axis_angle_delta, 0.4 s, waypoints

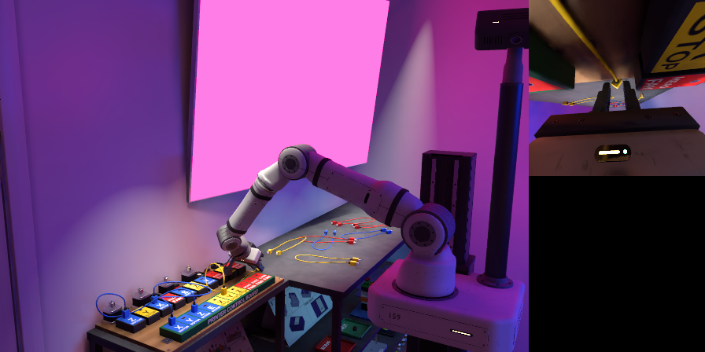R -101 -625 25, -73 2 -68, -4 -100 0, 22. Base. Camera 1287 278 654, -83 -52 -18, -53 85 0

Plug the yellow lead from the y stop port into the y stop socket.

position: 0.1 0.0 -0.3; rotation: -0.79 -0.59 0.13 0.1
base: 0.0 0.0 0.0
